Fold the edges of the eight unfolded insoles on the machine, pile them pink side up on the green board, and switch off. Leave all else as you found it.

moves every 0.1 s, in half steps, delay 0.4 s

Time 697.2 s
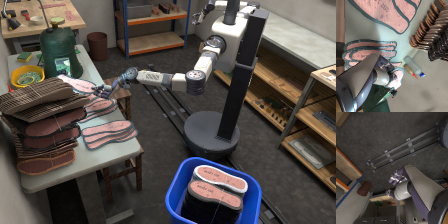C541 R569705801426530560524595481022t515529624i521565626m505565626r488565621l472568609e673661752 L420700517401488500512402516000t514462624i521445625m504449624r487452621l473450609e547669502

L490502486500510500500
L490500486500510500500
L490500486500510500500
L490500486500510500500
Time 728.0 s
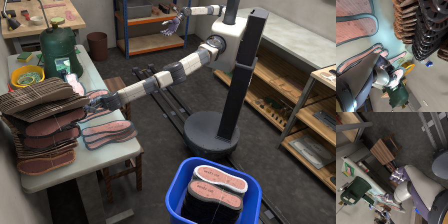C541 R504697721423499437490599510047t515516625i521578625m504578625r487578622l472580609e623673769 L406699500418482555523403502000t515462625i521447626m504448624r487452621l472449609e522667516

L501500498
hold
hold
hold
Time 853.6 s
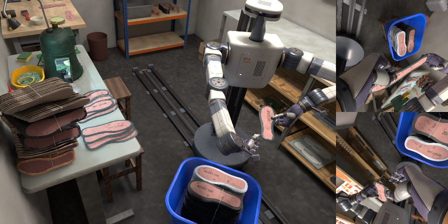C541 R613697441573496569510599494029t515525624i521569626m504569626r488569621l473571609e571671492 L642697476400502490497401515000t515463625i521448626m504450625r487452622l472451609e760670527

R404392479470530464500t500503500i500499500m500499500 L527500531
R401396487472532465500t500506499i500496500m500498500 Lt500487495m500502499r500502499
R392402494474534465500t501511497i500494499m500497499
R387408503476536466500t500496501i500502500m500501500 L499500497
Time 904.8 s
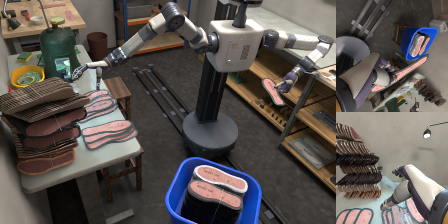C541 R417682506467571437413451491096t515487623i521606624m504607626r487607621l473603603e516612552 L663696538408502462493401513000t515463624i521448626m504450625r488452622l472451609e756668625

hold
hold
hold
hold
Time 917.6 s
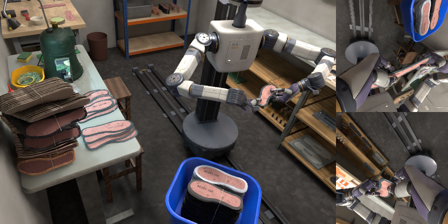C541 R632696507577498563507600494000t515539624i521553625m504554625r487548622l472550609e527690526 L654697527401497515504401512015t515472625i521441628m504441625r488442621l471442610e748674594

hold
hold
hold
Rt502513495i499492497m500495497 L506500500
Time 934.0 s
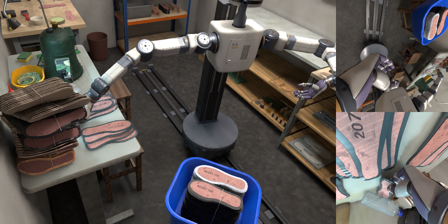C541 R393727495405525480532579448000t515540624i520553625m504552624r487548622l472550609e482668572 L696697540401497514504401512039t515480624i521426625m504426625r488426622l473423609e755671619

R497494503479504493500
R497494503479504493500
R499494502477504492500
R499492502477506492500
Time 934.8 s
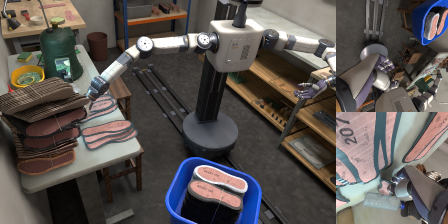C541 R392725495406528479534563430000t515539624i520553625m504552624r487548622l472550609e480665576 L696697540401497514504401512039t515480624i521426625m504426625r488426622l473423609e755671619

R496486505478504490500
R495486509478502490500
R494486513479502488500
R493486514479500488500
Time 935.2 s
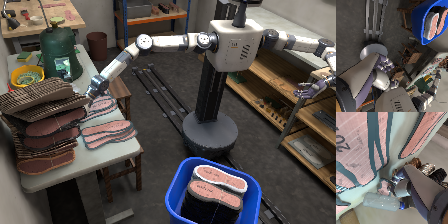C541 R392724496407529479533551421000t515539624i520553625m504552624r487548622l472550609e480664578 L696697540401497514504401512039t515480624i521426625m504426625r488426622l473423609e755671619

R494488513481500489500
R491488514481500489500
R491488514479500488500
R492490516479500488500
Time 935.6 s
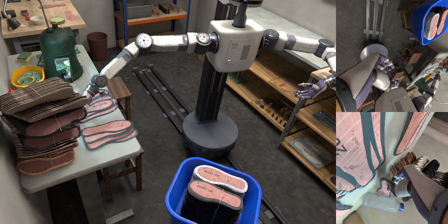C541 R391721498408532477535537414000t515539624i520553625m504552624r487548622l472550609e479665583 L696697540401497514504401512039t515480624i521426625m504426625r488426622l473423609e755671619

R493490514479498488500
R492490516480500491500
R492490516478500490500
R492492516479500488500
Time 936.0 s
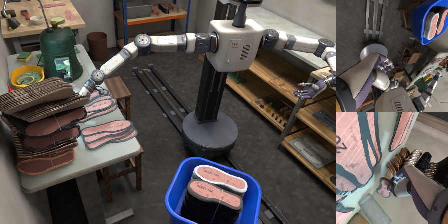C541 R389719500411536472537521410000t515539624i520553625m504552624r487548622l472550609e478669589 L696697540401497514504401512039t515480624i521426625m504426625r488426622l473423609e755671619

R490494516481500489500
R494496511487500494500
hold
hold
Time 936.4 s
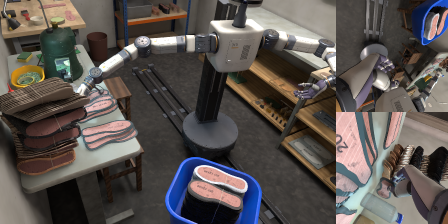C541 R388717503414538466538505408000t515539624i520553625m504552624r487548622l472550609e478675593 L696697540401497514504401512039t515480624i521426625m504426625r488426622l473423609e755671619

hold
hold
hold
hold
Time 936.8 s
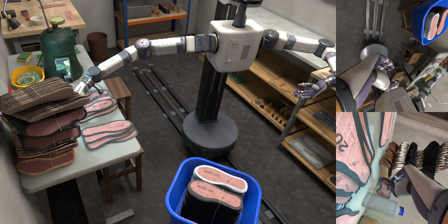C541 R387717505416539463538494408000t515539624i520553625m504552624r487548622l472550609e478678595 L696697540401497514504401512039t515480624i521426625m504426625r488426622l473423609e755671619

hold
hold
hold
hold
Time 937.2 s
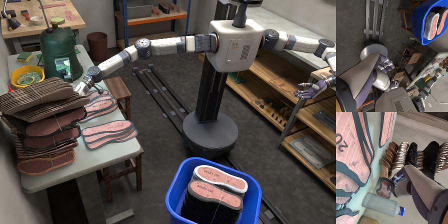C541 R387716505416539463538494408000t515539624i520553625m504552624r487548622l472550609e478678595 L696697540401497514504401512039t515480624i521426625m504426625r488426622l473423609e755671619

hold
R500500500502500501500
R501500496507498505500
R503500492514498507500
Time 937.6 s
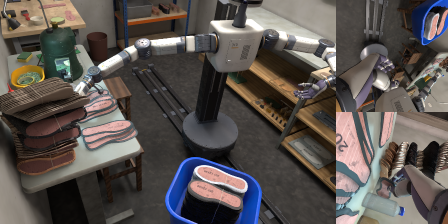C541 R387716505416539463538495408000t515539624i520553625m504552624r487548622l472550609e478678595 L696697540401497514504401512039t515480624i521426625m504426625r488426622l473423609e755671619

R505502491518498508500
R505502491520498509500
R505502493519498511500
R503500492519500511500
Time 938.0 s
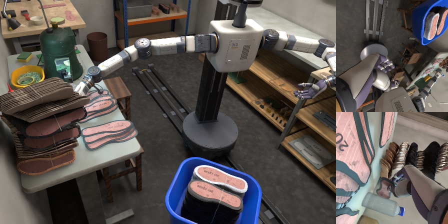C541 R387716505415539463539497408000t515539624i520553625m504552624r487548622l472550609e478677595 L696697540401497515504401512039t515480624i521426625m504426625r488426622l473423609e755671619

R505500491518498510500
R505502491520498509500
R505502493520498509500
R505502491520498509500
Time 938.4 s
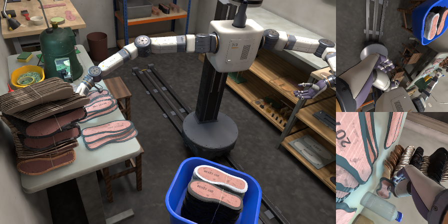C541 R387717504413538467540511409000t515539624i520553625m504552624r487548622l472550609e478672592 L696697540401497514504401512039t515480624i521426625m504426625r488426622l473423609e755671619

R505502493518500510500
R505502491518498510500
R505502491519498511500
R503502492519498511500
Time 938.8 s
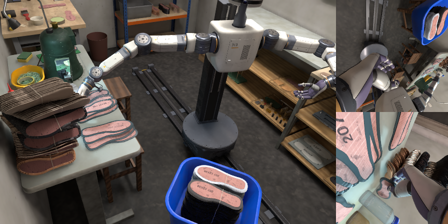C541 R388717502411536471540526412000t515539624i520553625m504552624r487548622l472550609e478667589 L696697540401497514504401512039t515480624i521426625m504426625r488426622l473423609e755671619

R505502493520498509500
R505502491520498509500
R505502493519500511500
R503502492518500510500
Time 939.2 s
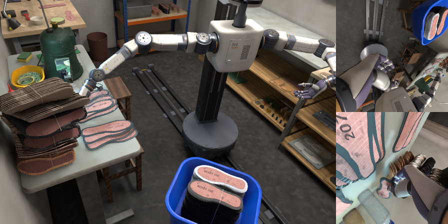C541 R389717500409533474538540417000t515539624i520553625m504552624r487548622l472550609e478663585 L696697540401497515504401512039t515480624i521426625m504426625r488426622l473423609e755671619

R503500492518498510500
R505502493520498509500
R512504496528496512500
R521502501531496515500e499496502
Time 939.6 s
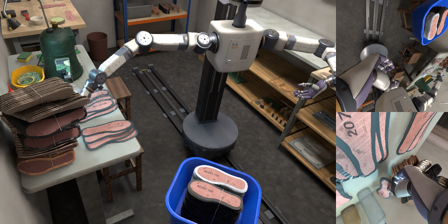C541 R390718499407530478536554424000t515539624i520553625m504552624r487548622l472550609e479661581 L696697540401497515504401512039t515480624i521426625m504426625r488426622l473423609e755671619

R538496518531496515500e496474524
R553492537528498512500
R563492550526498509500
R566492553526496509500
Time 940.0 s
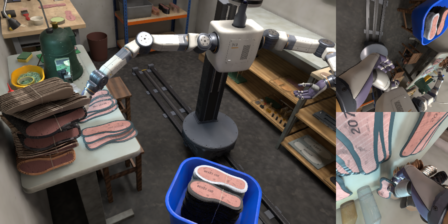C541 R391718498406527480533567433000t515539624i520553625m504552624r487548622l472550609e480661579 L696697540401497515504401512039t515480624i521426625m504426625r488426622l473423609e755671619

R569494552527496507500
R568496553527496507500
R564496552525498507500
R558496552527498507500
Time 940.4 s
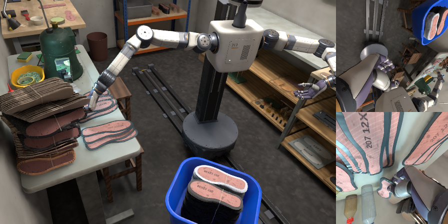C541 R401717504404522483528581449000t515539624i520553625m504552624r487548622l472550609e479653585 L696697540401497515504401512039t515480624i521426625m504426625r488426622l473423609e755671619

R534500548532496505500
R505506540535496504500
R484510533533498503500
R479512522527500501500
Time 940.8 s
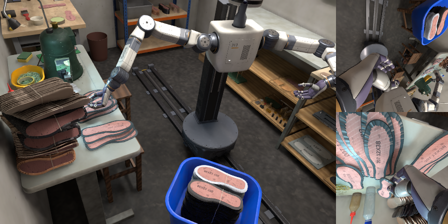C541 R416716516403519484524591467000t515539624i520553625m504552624r487548622l472550609e481640594 L696697540401497515504401512039t515480624i521426625m504426625r488426622l473423609e755671619

R479510518523500502500
R479508518523498502500
R479506518523498502500
R480506516521498501500
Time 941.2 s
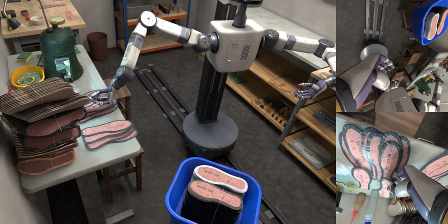C541 R417717523403520486521597488000t515539624i520553625m504552624r487548622l472550609e482638592 L696697540401497514504401512039t515480624i521426625m504426625r488426622l473423609e755671619

R480508516521498501500
R481506517520498503500
R487504512514500503500
hold
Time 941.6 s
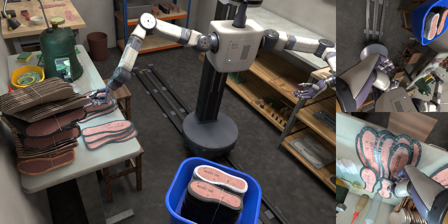C541 R413718526403521488521598502000t515539624i520553625m504552624r487548622l472550609e482639590 L696697540401497514504401512039t515480624i521426625m504426625r488426622l473423609e755671619

hold
hold
hold
hold
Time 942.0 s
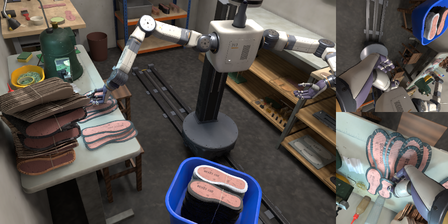C541 R410720530403521490519597515000t515539624i520553625m504552624r487548622l472550609e482641588 L696697540401497514504401512039t515480624i521426625m504426625r488426622l473423609e755671619

hold
hold
hold
hold
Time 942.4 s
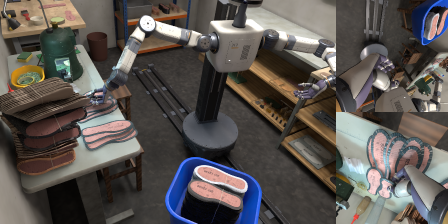C541 R410720530403521490519597515000t515539624i520553625m504552624r487548622l472550609e482641588 L696697540401497514504401512039t515480624i521426625m504426625r488426622l473423609e755671619

hold
hold
R498500499
R491502495502500501500
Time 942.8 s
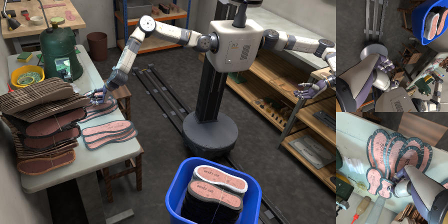C541 R410720530403521490519597515000t515539624i520553625m504552624r487548622l472550609e482641588 L696697540401497514504401512039t515480624i521426625m504426625r488426622l473423609e755671619

R484506490503500503500
R481506489503500503500
R481506489503500503500
R484504492503500503500
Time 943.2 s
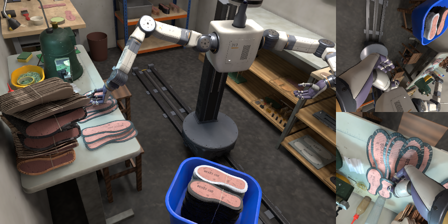C541 R409720530403521490519597515000t515539624i520553625m504552624r487548622l472550609e481642587 L696697540401497515504401512039t515480624i521426625m504426625r488426622l473423609e755671619

R487502494
R489500494t505527487m500491494
R487498494
R489500494
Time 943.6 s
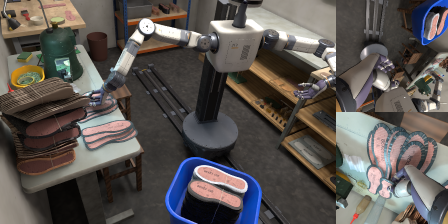C541 R406721528402520491518597517000t515539624i520553625m504552624r487548622l472550609e481645585 L696697540401497515504401512039t515480624i521426625m504426625r488426622l473423609e755671619

R489500494m502493496
R489500494
R487500494
R487500494t504526488m500490495
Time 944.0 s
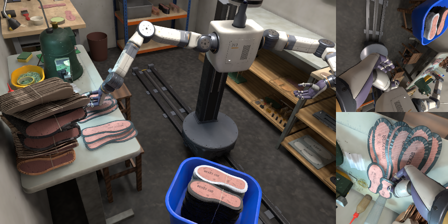C541 R403721526402519491517597518000t515540624i520553626m503552624r487548622l472550609e481648583 L696697540401497515504401512039t515480624i521426625m504426625r488426622l473423609e755671619

R489500494
R489500494
R489500494m502493497
R489500494
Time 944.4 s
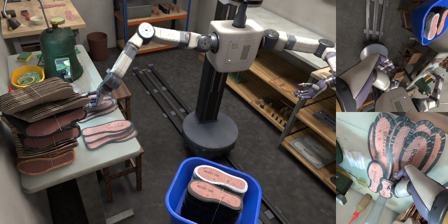C541 R401721525402519491517597518000t515540624i520553626m505553624r487548622l472550609e480650582 L696697540401497514504401512039t515480624i521426625m504426625r488426622l473423609e755671619

R491500495
R493500495m501491495
R500500500
R513496506
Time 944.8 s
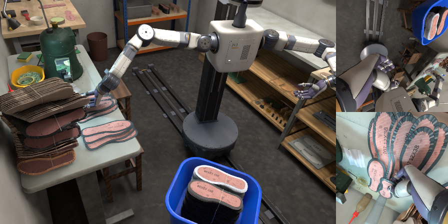C541 R399721524402519491517597518000t514540624i520553626m502552624r487548622l472550609e480651581 L696697540401497514504401512039t515480624i521426625m504426625r488426622l473423609e755671619

R529490514499500502500m502492496
R550480520496500505500
R567470521494500511500e506444536
R584458521490500516500m501491495
